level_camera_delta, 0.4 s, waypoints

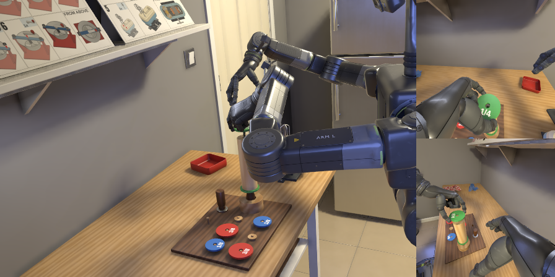R 96 396 1425, 17 87 -47, -94 0 -35, 96, tips 15 -12 123, 21 106 124, 4 106 125, -13 107 122, -28 104 102. L 59 441 1251, 3 86 51, 100 -1 -3, 39, tips 15 -10 124, 15 -83 125, 6 -45 63, -10 -42 56, -22 -41 51. Base. Camera 751, -4 35 94, 99 12 0

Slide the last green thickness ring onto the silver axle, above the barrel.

R501500501500500499500t500500500r500500500l500500500 L498510500500500500485t501484498i501516498m500500500r500500500l501500501 B500500500
